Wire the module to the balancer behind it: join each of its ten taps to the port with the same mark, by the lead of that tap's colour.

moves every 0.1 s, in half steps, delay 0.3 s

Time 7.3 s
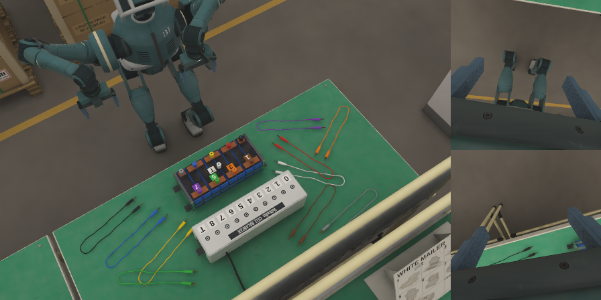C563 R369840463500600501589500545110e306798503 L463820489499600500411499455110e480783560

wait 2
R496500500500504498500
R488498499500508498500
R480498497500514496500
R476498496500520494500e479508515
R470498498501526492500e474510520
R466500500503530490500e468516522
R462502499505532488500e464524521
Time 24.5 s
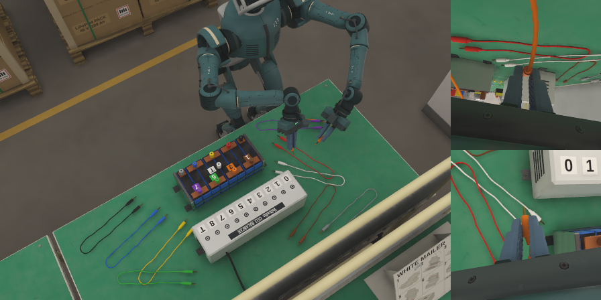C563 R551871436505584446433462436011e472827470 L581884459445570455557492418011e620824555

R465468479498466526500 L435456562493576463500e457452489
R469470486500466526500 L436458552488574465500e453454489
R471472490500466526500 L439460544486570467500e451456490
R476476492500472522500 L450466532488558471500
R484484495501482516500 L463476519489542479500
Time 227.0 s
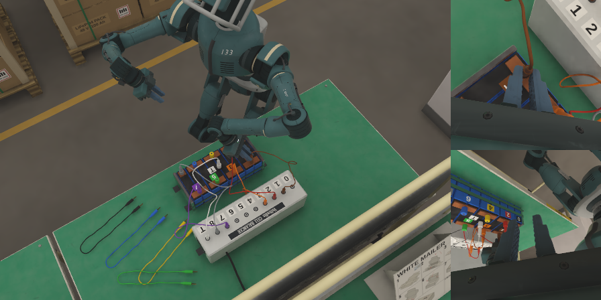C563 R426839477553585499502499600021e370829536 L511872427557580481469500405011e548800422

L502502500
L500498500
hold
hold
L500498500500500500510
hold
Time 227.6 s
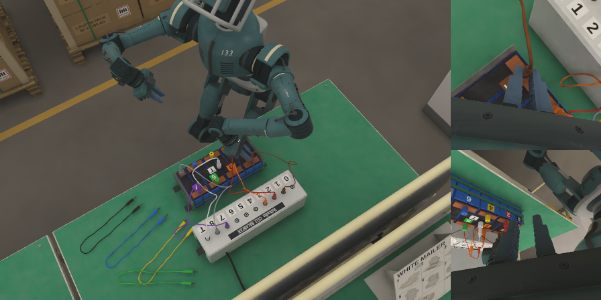C563 R426839476553585500502499600021e370828536 L511872426555582483469501405011e550801422

hold
hold
R500500500500500500524 L492486501
L475462508e480474503
R497516488495488512500 L457440513500498506500e473464506
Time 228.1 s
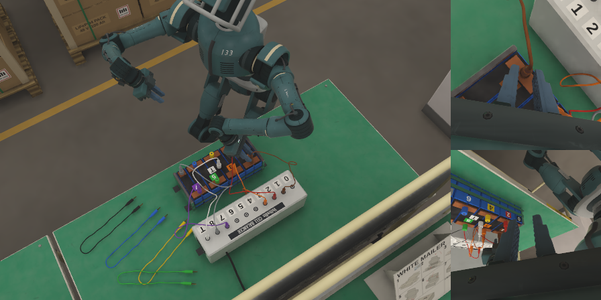C563 R426839476553585500502499600021e370828536 L511872426555582483469501405021e550800422

R492546467488466531500e513476465 L445426516501496514500e481460511
R489562451483450545500e520464451 L447430516504492522524
R486564445478444549500e519460455 L455442513506488530500
R484562443475442544500e519474461 L461450507504484532500
R486558441473440542500 L466452502502482526500
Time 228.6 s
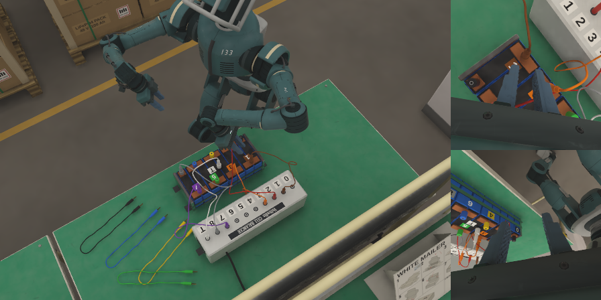C563 R425847470535594502479505598045e373824530 L500856430547587485472499404023e546792424

R488554437471440540500 L468454496503480520500
R493552433467438538500 L471460492501480516500
R499546436470444532500 L474468492501480512500
R504536446474456522500 L478480494501484510500
R505522464481470513500 L486490497499490508500
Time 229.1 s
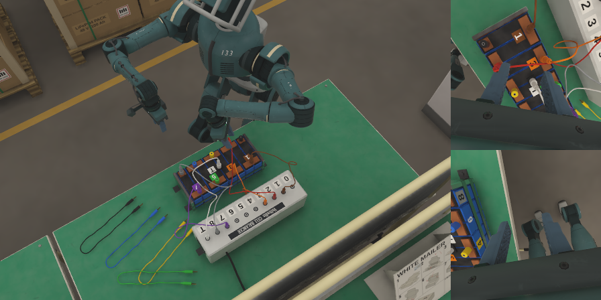C563 R422862453499599486427509568045e378822521 L491843430527596494490496401045e550789427

Re500516502
R500502498
hold
hold
hold
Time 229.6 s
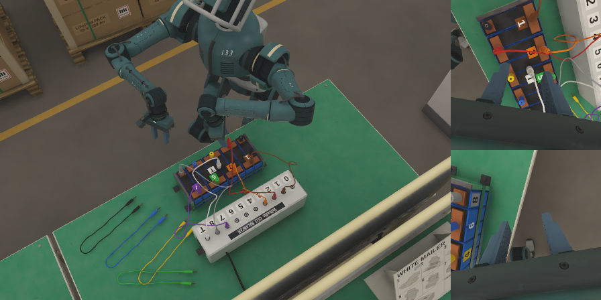C563 R423867445494596472413508548045e379826519 L487840429522597496498496400045e550788427

hold
B502498502
B504496505
B507493508
B510490511
B513488515
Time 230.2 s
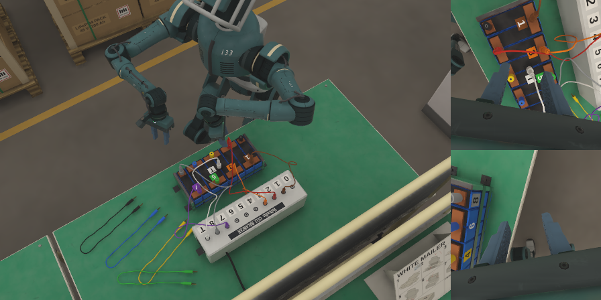C563 R422868445494596472412508548045e378826518 L487840429522597496499496400045e550788427

B516485519
B518483522
B520480524
B523478527
B526475530
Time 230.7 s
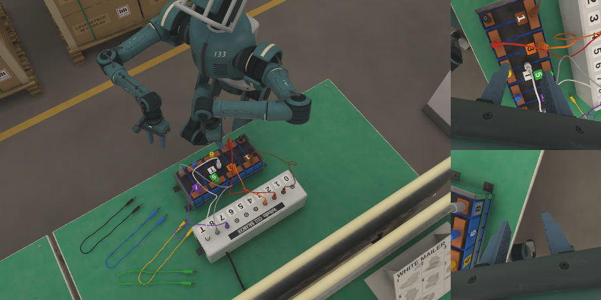C563 R418868438496596472410508542045e370826509 L484840427522597497505496400045e546788429

B528473533
B530472535
B532471537
L500500498 B533469540
B535467542
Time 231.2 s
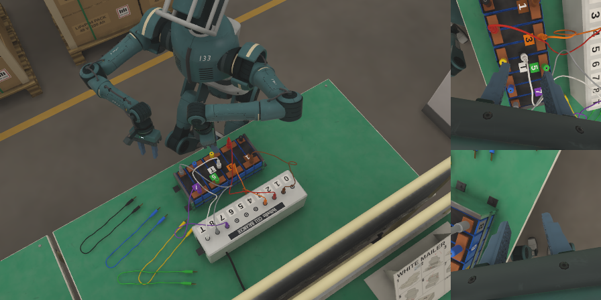C563 R411868426499596471405508531045e355826491 L477840423523597500516496401045e539788432

B537466543
B538465544
B539464545
B539463546
B540463547
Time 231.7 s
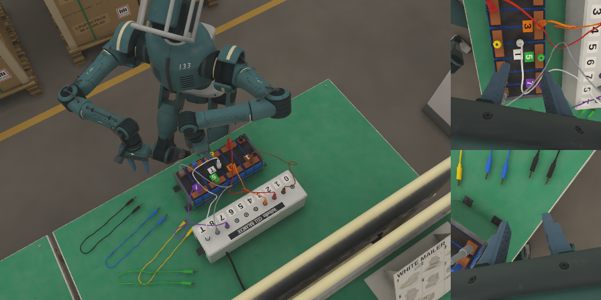C563 R404868408504596471402508516045e338826463 L471840415522597504532496405045e530788434

B541462548
B541462548
B541462548
B541463547
B540463546
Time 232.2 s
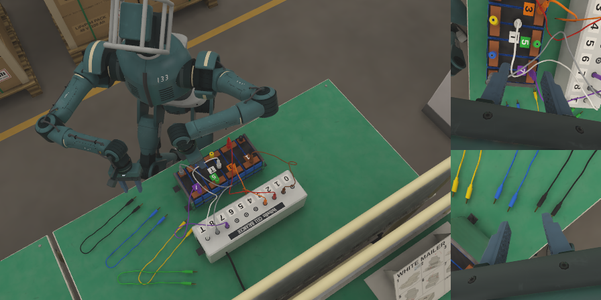C563 R400868387509596473400508498045e325826429 L464840406521597508548496413045e519788435

B539464546
B538465545
B537466543
B536466542
B534468540
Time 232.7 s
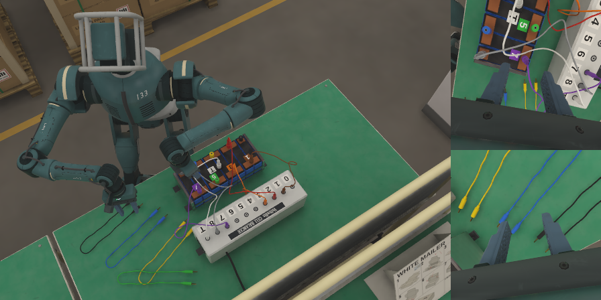C563 R399868366513596475402508480045e319826394 L459840396520597511563496423045e508788434

B533469538
B530471536
B528473534
B526475531
B524477528
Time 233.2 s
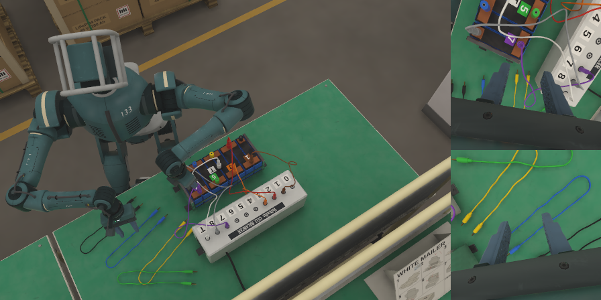C563 R402868348517596477406508466045e318826364 L456840386518597514574496433045e499788432

B522479526
B519482523
B516484520
B514487516
B511490513
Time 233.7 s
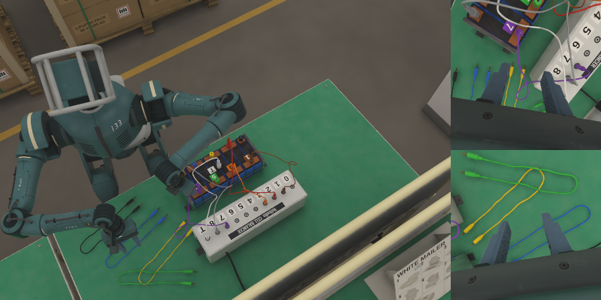C563 R405868336519596479411508456045e320826343 L456840380516597516581496441045e493788430

B508492509
B505495506
hold
hold
hold
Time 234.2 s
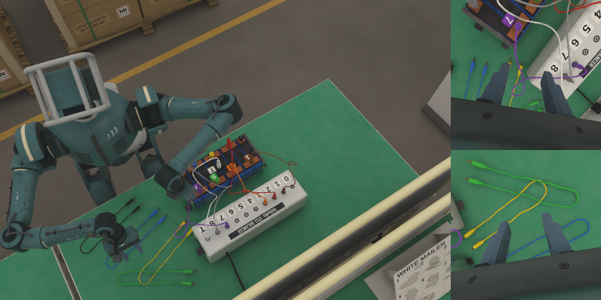C563 R407868331520596480413508452045e322826334 L455840377515597517583496445045e491788428

hold
hold
R521512491490484495500 L499500490496490504500
R543524483479466488500 L496498478489478507500
R562534478473452484500 L492498467485470509500
R574538475470446478500 L493500461483466509500
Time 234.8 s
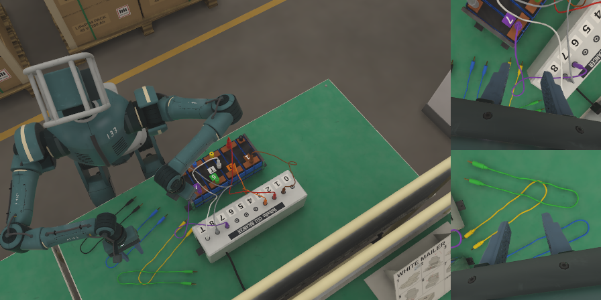C563 R408868330521595479413508451045e322826334 L455840377515598516584496446045e491788429

R580542476468444470500 L493508457483464507500
R582546480468444466500 L493514453483462507500
R581552484473446464500 L494524449482462505500
R583558490477452462500 L496530448482462505500
R579564496482464467500 L497528454484468503500e495502486
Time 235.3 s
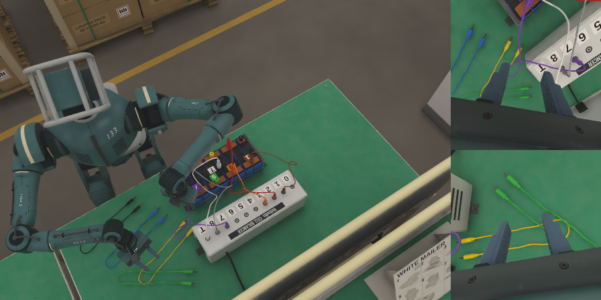C563 R427878325552581473447505415045e323836335 L454841367504600505596497474045e491789427

R568568499488476475500e543528515 L499520462488476501500
R548552501493488485500e544502507 L500510476492484501500
R530534500e534494504 L499506488494492502500
R514518499500500498500e520494501 L500502496
hold
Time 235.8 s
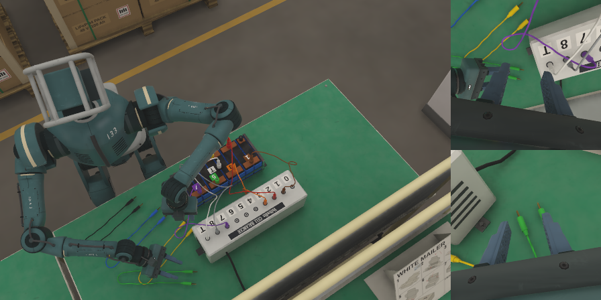C563 R447895323579559484480500402045e331846339 L453847355502600493600498503045e490790423

hold
hold
hold
hold
L500500502
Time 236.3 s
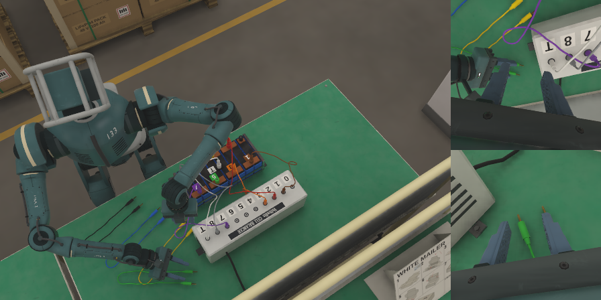C563 R450898323580558484480500402045e333845339 L453847354502600491600499506045e490790423

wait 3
R508516507500500498493e510506505
R513532511500502498485e520508507
R513536509e519518511
R508528505
R504520502
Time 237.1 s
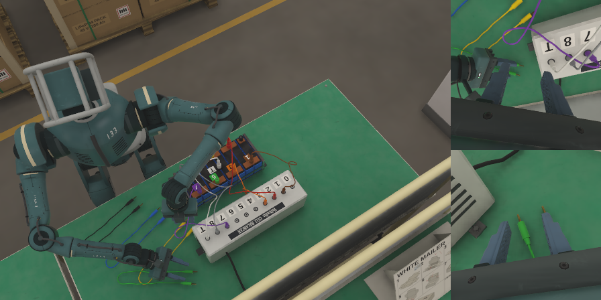C563 R450900324580557484480500402036e335846340 L453847354502600491600499506045e490790424

R502512500
R500508500
hold
hold
R500508500500500502471
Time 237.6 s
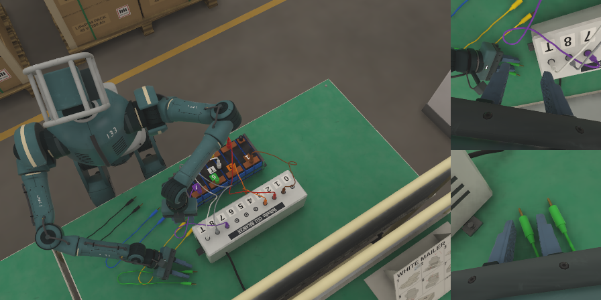C563 R452905325581556483479500402029e337849341 L453847354502600491600499506045e490790424

hold
hold
hold
hold
hold
hold
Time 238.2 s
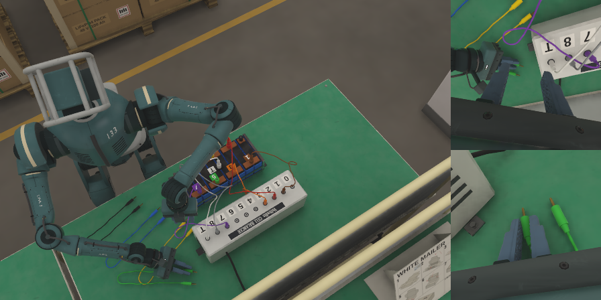C563 R452905326581556484480501402011e337849341 L453847354502600491600499506045e490790424

hold
R491476491 L489500481494490500500
R477446486 L477500462484480497500
R451424478498502500500 L466498449478474494500
R424424470496502498500 L464498445476472494500
R412426468 L466502443474470494500
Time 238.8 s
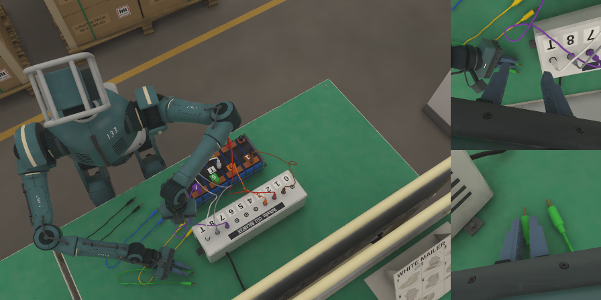C563 R450900324580557483479500402011e334845339 L451847350503599485599498513045e489789421

R408430471496502496500e403452487 L470508446474470492500
R407426477494502496500e396464499 L476516450474470492500
R409422485494502494500e399464507 L480524450474468492500
R413420490495504492500 L485536455477468490500
R410420492495506492500 L493544459477466488500
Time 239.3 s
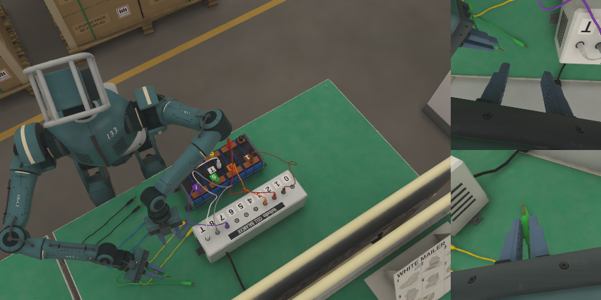C563 R427880316582554479477497403011e309833335 L442849335517592466591498541045e480786410

R408420491493506489500 L499556464477466488500e454510449
R410420492491508487500 L506566466477466486500
R414416494491508487500 L514580469475466484500
R418414496491508485500 L518592471475466482500
R430414501491506483500 L518600469476462476500
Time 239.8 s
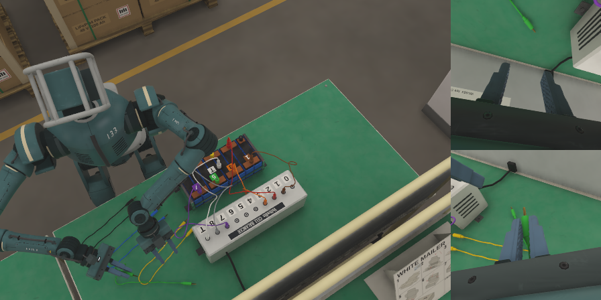C563 R402858313584544470470492405011e282824342 L441862324540581456574500567045e468788396

R444422504491504483500 L516598467480456474500e429608433
R465446508493500487500 L514586471490450477500e426622445
R487470513495496492500 L514572477497448482500e425620460
R501488514496496496500 L515558487501462490500e445594480
R505498512498496498500 L518546495502480496500
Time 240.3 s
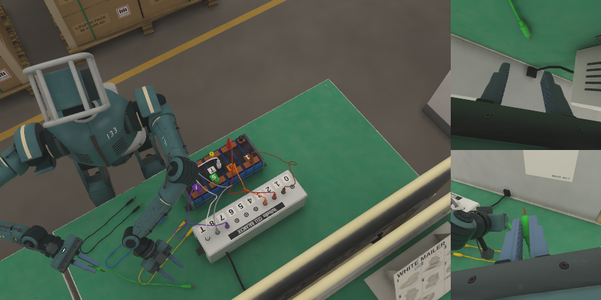C563 R385837314588530463465489407011e264819354 L445888316571561465543502590045e451813379

L518524499
R502502502500498500500
L502500500500500500500
hold
hold
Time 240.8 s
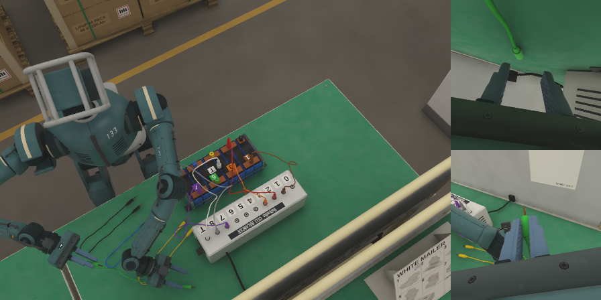C563 R385836316590528466468489406011e263819355 L449898314579557479526499597045e443827377

hold
hold
hold
hold
hold
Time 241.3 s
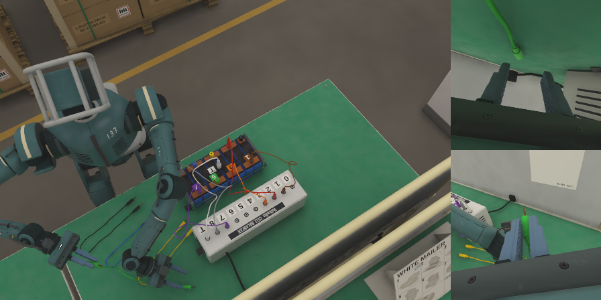C563 R385836316590528466468489406011e263818355 L449898314579557479526499597045e443827377

hold
hold
hold
hold
hold
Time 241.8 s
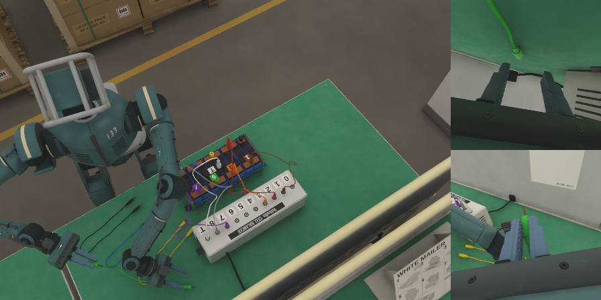C563 R385836316590528466468489406011e263818355 L449898314579557479526499597045e443827377

L507514484498498500493
L512528471498498500485
R500502500 L512534475500498500500
L507526484
L502518494e492526501
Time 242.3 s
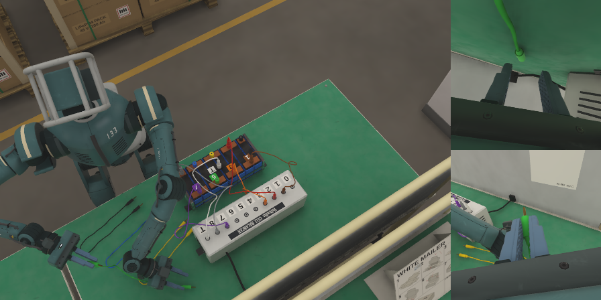C563 R385836316590528466468489406011e263818355 L450901311580557480524500597030e440830376

L500510498e504522504
L500506500e504510502
hold
hold
L500508500500500502471
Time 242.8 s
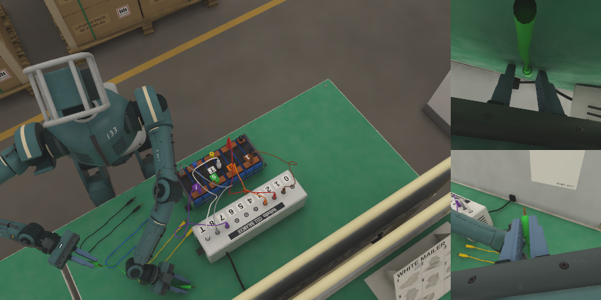C563 R385836316590528466468489406011e263819355 L451904309580557480524500597030e438836377

hold
hold
hold
hold
hold
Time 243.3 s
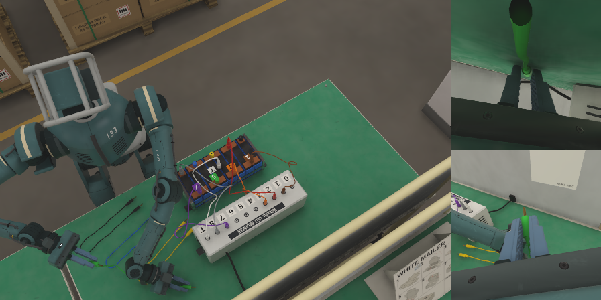C563 R385836316590528466468488406011e263819355 L451904309580557480524500597011e438836377

hold
hold
hold
hold
hold
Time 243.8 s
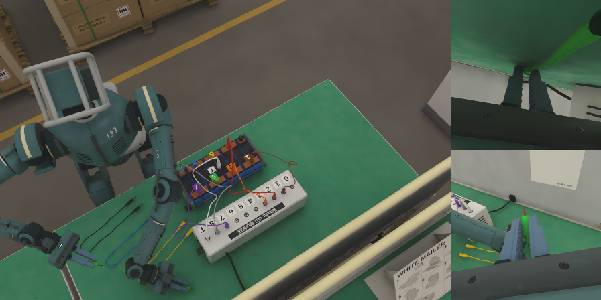C563 R385836316590528466468489406011e263819355 L451904309580557480524500597011e438836377

hold
hold
hold
R516488527495494508500 L504486498502500504500
R536474559493486516500 L508462499502500506500
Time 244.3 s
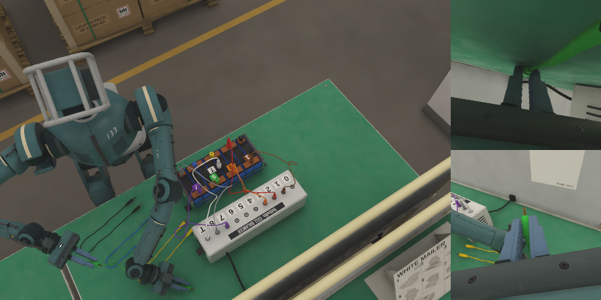C563 R385836316590528466468489406011e263819355 L451904309580557480524500597011e438836377

R552462584488482521500 L518436501503498512500
R563460597482480523500 L524426502505496518500
R571464597478480523500 L530420500506496525500
R577466596472480520500 L534416502508496531500
R579472596467482514500 L536410505508494535500
